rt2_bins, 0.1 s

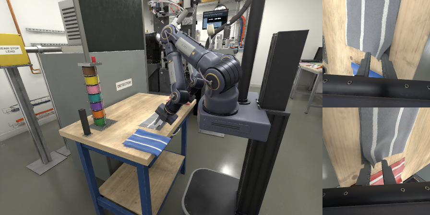R 364 -175 850, 58 -20 -79, 81 15 56, 22. L 366 197 850, 58 -5 -81, -81 -3 -58, 22. Base. Camera 15 844 1247, 42 -83 -37, -90 -44 -3

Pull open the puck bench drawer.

0 124 128 129 129 131 127 204 124 129 129 129 129 129 204 128 128 128
